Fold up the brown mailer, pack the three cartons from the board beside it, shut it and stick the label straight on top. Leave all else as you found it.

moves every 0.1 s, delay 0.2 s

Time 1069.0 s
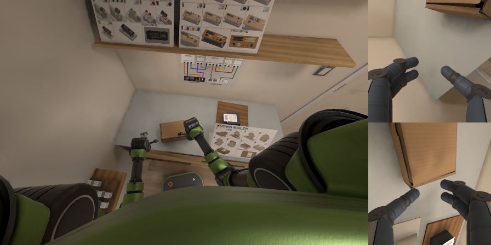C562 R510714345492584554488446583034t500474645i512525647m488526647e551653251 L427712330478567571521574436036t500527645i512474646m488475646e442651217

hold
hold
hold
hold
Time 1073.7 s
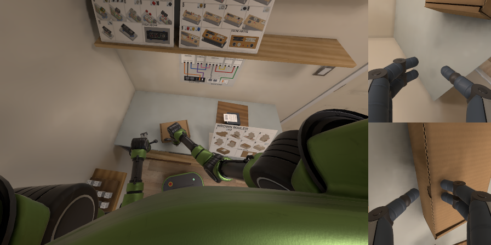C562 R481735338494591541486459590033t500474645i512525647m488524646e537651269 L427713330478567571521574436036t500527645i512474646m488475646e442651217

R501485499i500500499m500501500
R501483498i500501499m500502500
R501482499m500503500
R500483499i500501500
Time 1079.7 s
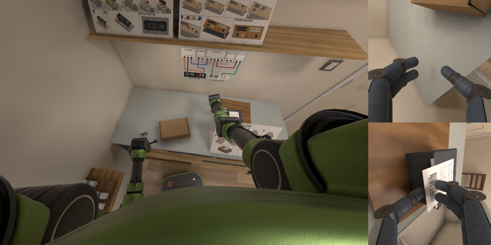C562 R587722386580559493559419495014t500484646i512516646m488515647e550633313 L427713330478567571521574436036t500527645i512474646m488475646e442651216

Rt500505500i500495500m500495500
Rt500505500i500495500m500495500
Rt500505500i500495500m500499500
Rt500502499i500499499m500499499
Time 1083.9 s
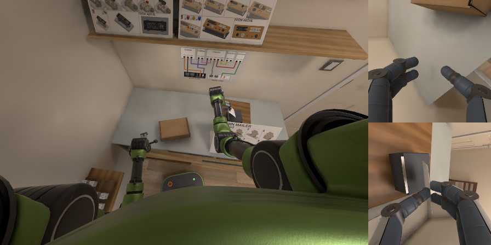C562 R581696383582557505557418504000t500494644i512508646m488507646e548643296 L427713330477567571521574436036t500527645i512474646m488475646e441651215

R434493475501468494500 L522489531493479488500t500501500i500500501m500499500
R434496476502469495500 L531486543490472484500t500496499i500503499m500503499
R434499476502470495500 L535485548488469482500t500500501i500500499m500500501
R435500476502471496500 L537484547488468481500t500500501i500500499m500500501
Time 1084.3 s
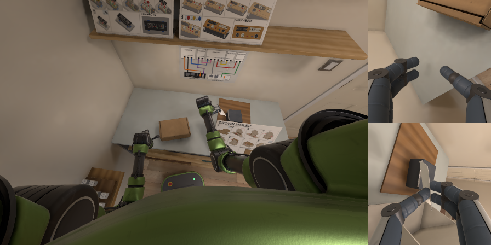C562 R556693376576551540545414524000t500494644i512508646m488507646e544651274 L433710338472573562540568438034t500526645i512475647m488475646e441653229

R435500475503471496500 L537483545488468480500i500499501
R435501475503471496500 L538484541488467480500t500501500
R436503474504471496500 L539485538488467480500
R436506475504471497500 L541487534488468480500
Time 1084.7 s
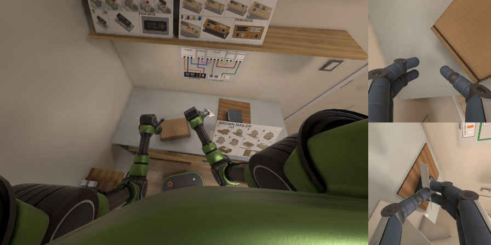C562 R537693369563547562533412534000t500494644i512508646m488507646e545652264 L443706351470585543570550449034t500526646i512475646m488475647e441652246

R436508476504471498500 L543489531489468480500
R436509477504471498500 L545491526489468480500
R436510477504470498500i500494498m500493497 L547493522489467480500
R437512476505469499500 L548494520489467480500
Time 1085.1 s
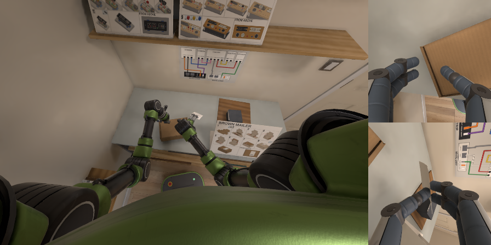C562 R515695362541542581517409538000t500494644i512508646m488507646e548653256 L457703362478595520593526475034t500526646i512475647m488475647e444647267

R437514477505467499500 L546494517489469481500
R438517478506466500500 L533495511492478486500
R442519479505466500500
R459514485504475500500 L506499501
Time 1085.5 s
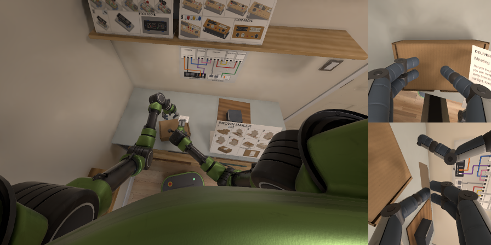C562 R493699355511536593502407536000t500494645i512507646m488507646e551653253 L473701368495600502599504509034t500526646i512475647m488475647e446642279

R478508491
hold
hold
hold
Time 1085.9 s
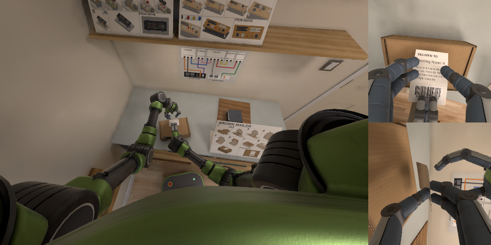C562 R479703350486532594493405531000t500494645i512507646m488507646e553653252 L476701369500600500599500515034t500526646i512475647m488475647e447641281

R500499499
R500502499500499501500
R499508499499498501500
R500512499499497501500
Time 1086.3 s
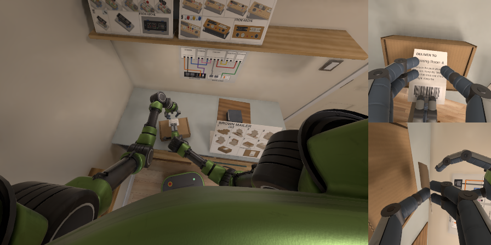C562 R479703350485532594493405531000t500494645i512507646m488507646e553653251 L476701369500600500599500515034t500526646i512475647m488475647e447641281

R500514499498498501500
R500513498497499500500
R500513496493500499500
R500512495491500499500 L500504499
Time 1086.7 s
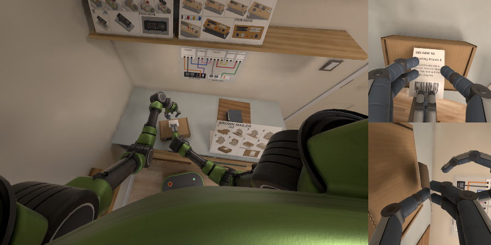C562 R479708350483534592493406533000t500494645i512507646m488507646e553653251 L476701369500600500599500515034t500526646i512475647m488475647e447641281

R500511495488500498500 L499513498
R500512496488500498500 L499521497
R500512496487500498500 L499525497500499500500
R501512495487500498500 L499526497
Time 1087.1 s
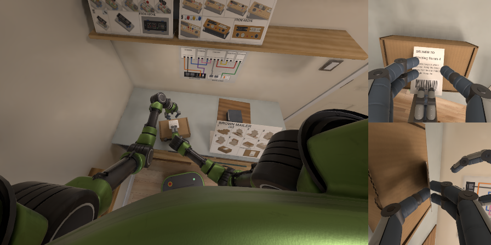C562 R479712349483543589491410542000t500494645i512507646m488507646e552653252 L476703369500600500599500515034t500526646i512475647m488475647e447641281

R501512495487500498500 L499526497
R501510496489500498500 L499522497
R500506497
hold
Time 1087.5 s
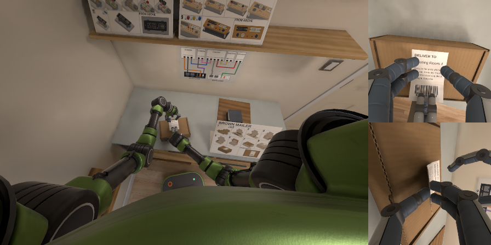C562 R479717347485557581489418556000t500494645i512507646m488507646e548653255 L475713368500600499599500516034t500526646i512475647m488475647e447640282

hold
hold
hold
hold
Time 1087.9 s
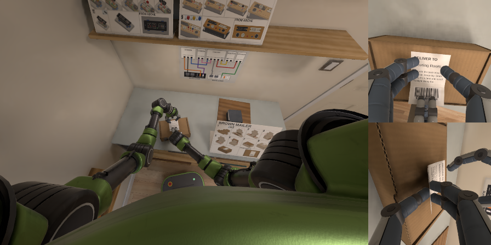C562 R479717347485560579489420559000t500494645i512507646m488507646e548653256 L475715368500600500599500516034t500526646i512475647m488475647e447640281

hold
hold
Ri500493496
hold
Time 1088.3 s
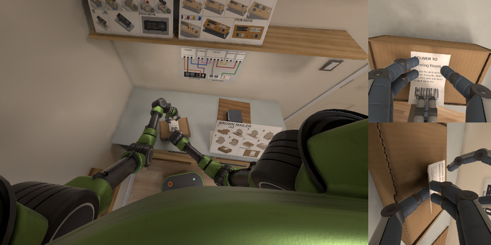C562 R479717347485560579489420558000t500494645i512507646m488507646e548653256 L475715368500600500599500516034t500526646i512475647m488475647e447640282

hold
L500506499
L500512499
L500515499
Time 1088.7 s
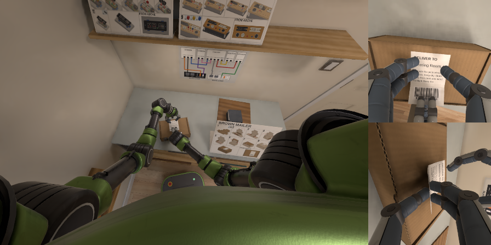C562 R479717347485560579489420558000t500494645i512507645m488507646e548653256 L475715368500600500599500516034t500526646i512475647m488475647e447640282

L500513499
L500512499
L500510499
hold
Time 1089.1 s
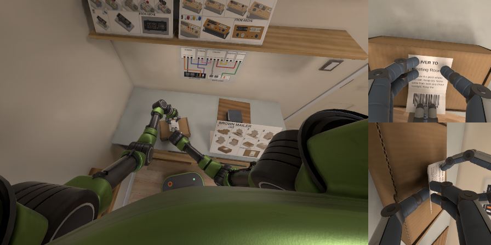C562 R479717347485560579489420558000t500494645i512507645m488507646e548653256 L475719368500600500599500516034t500526646i512475647m488475647e447640283

L499507498
Ri500494498 L499507498500500500500
hold
L500507494
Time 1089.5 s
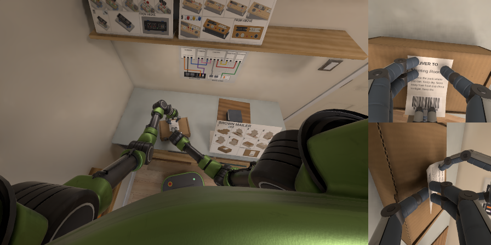C562 R479717348485559579489420558000t500493645i512507645m488507646e548653257 L475720369500600500599500516034t500526645i512475646m488475647e447639285

L501507489
L502507484
L503507479
L503507478
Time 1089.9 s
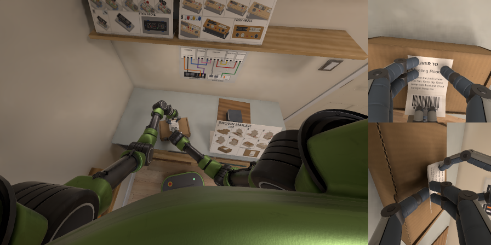C562 R479717347485560579489420558000t500493645i512507646m488506646e548653256 L476720368500600501599500516034t500526645i512475646m488475647e447640283

L502507477m500499500
L502507478m500498500
L502506480
L502506484m500497501
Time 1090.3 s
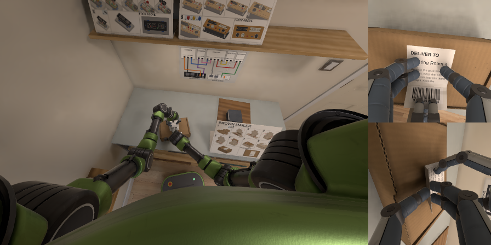C562 R479717347485560579489420559000t500493645i512507646m488506646e548653256 L477720362500600501599500516032t500526645i512476646m488477646e447644276

L501506489i500498501
Lm500499501
Ri500495498m500495498 Li500497501
hold
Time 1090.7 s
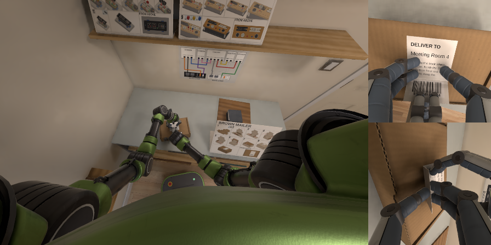C562 R479718347485560579489420559000t500493645i512507646m488506646e548653256 L477720359500600501599500516033t500525645i512476646m488475646e447645273

hold
Rt500503499i500497499m500498499 L500507495t500502501
Rt500501500i500499500m500500499 L500509495i500496501
Rt500498500i500501500m500502500
Rt500497500i500503500m500503500
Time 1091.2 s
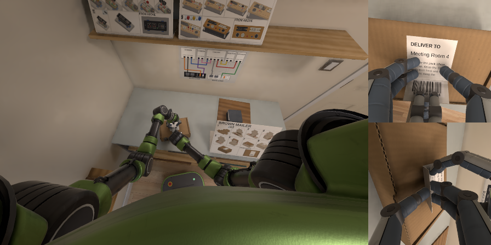C562 R479717347485560579489420558000t500492646i512507646m488507646e548653256 L477720360500600501599500516033t500525645i512476646m488475647e447645273

R501499497t500496499i500505499m500504500
R501499494t500493499i500507500m500507500 Lt500503501
R502499492t500493500 Li500496502
R502498490t500495499i500504501m500505501 Lm500500501
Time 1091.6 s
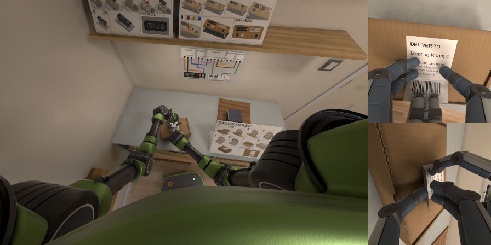C562 R479717347485559579489420558009t500485646i512511646m488511646e548653256 L477720360500600501599500516033t500525645i512476646m488474646e447645273

R502497487 Li500495502
R503497484 Lt500504502
R504497482t500503498i500501500 L499509496
R504497482t500504498
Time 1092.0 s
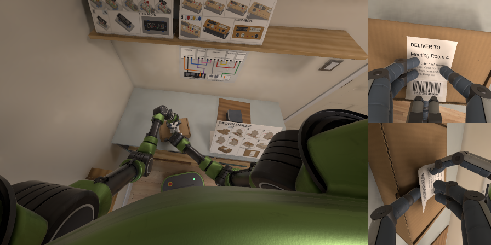C562 R479717345485559579489419558020t500478646i512515646m488515646e549653255 L477720359500600501599500516033t500525645i512476646m488475647e447645273

R503497486t500505498
Rt500506498 Lt500503501
R501498492t500507497
Rt500507497
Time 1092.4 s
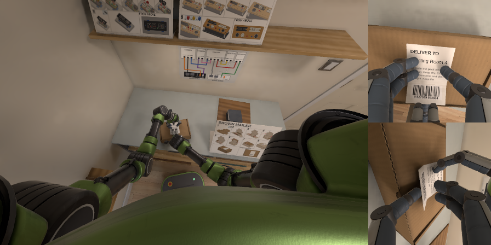C562 R480716342485559580489419558020t500479646i512516646m488515647e551653253 L477720359500600501599500516034t500526646i512474647m488475647e446645273

hold
Rt500502500 Lm500500499
Rt500498501 Li500497502
hold
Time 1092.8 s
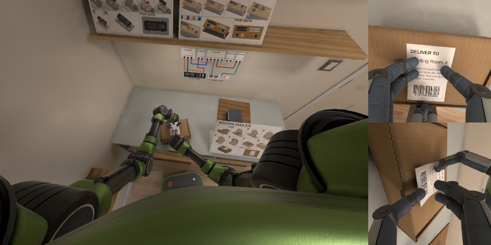C562 R480716340485559579489419558013t500485644i512516646m488515647e552653253 L477720360500600501599500516035t500526646i512474647m488475647e446645274

R499501502t500498501
Rt500499501 Li500497502m500500501
R500500502 Lt500502500
hold
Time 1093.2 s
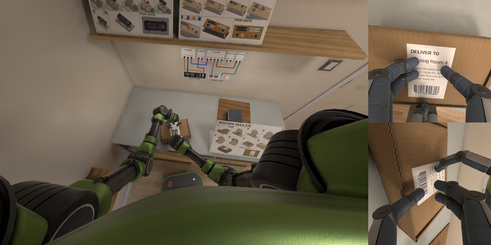C562 R480716341485559579489420558016t500483645i512516646m488515647e552653253 L477720360500600501599500516035t500527646i512475647m488475646e446645274

R500500501 Li500497502
hold
hold
R502496489 Lm500499500
R504492478t500496500i500504500m500505500 L499508497t500501501
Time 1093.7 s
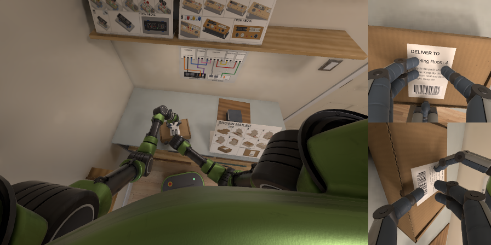C562 R480716341485559579489420558016t500483646i512516646m488515647e552653253 L477720360500600501599500516035t500527645i512475647m488475647e446645274

R507486467t500491500i500509500m500510500 L500503497
R509482462 L501498496
R511477459 L502495491t500500501
R512474458m500502500 L504493483i500497501
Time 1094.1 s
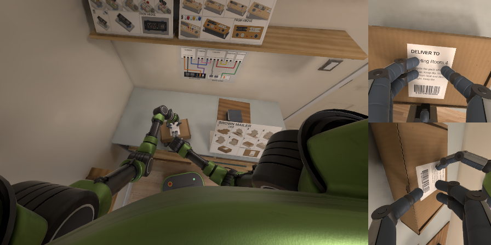C562 R481714335485559579489420558023t500479646i512519646m488519647e556653250 L477720360500600501599500516035t500527646i512475647m488475647e447645273

R513472457 L505493475t500499499
R513474458 L505495471t500499499i500501499
R509482470 L505498469i500502498
R505490484 L504501470i500502499
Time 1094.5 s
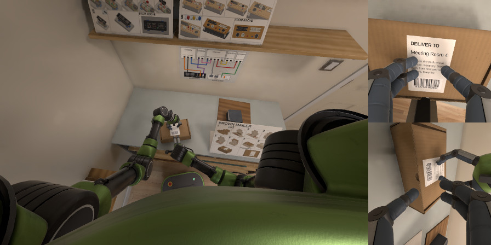C562 R485706320485560579489420559034t500474646i512524646m488525647e566651245 L478718354500600500599500516037t500527646i512472648m488475647e446647267

L503505478
L502509487i500501500
L501511494
L500511497
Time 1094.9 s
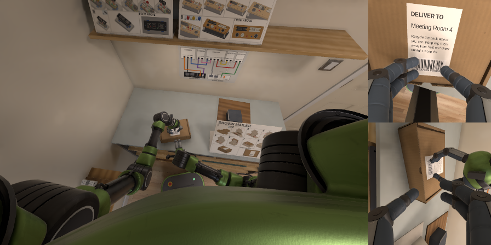C562 R487701314485559579489420558034t500474646i512524646m488525647e572650245 L479718346500600500599500516035t500526645i512474647m488475647e445650259

L500507498
L500507499
L499506504
L497506510m500501500
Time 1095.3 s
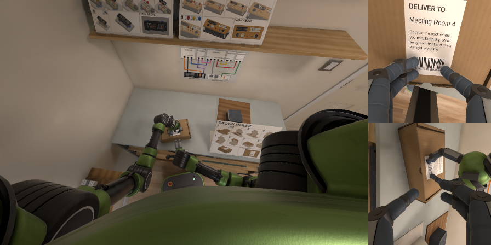C562 R487701314485559579489420558034t500474646i512524646m488525647e572650245 L480721345500600501599500516035t500526645i512474646m488475647e445650259

L496506516m500501500
L496505519
L495505520t500501501
L495504518
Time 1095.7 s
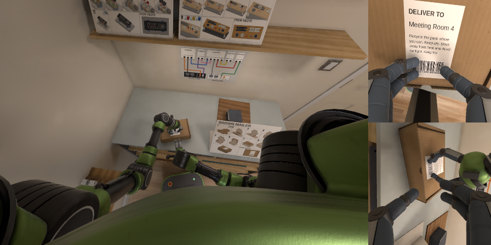C562 R487701314485559579489420558034t500474646i512524646m488525647e572650245 L479721348500600500599500516032t500525645i512476646m488476646e446649263

L496496513
L495487507500500501500i500497502
L485478499500501502500t500502501m500499500
L473473492500503503500t500501500i500499500
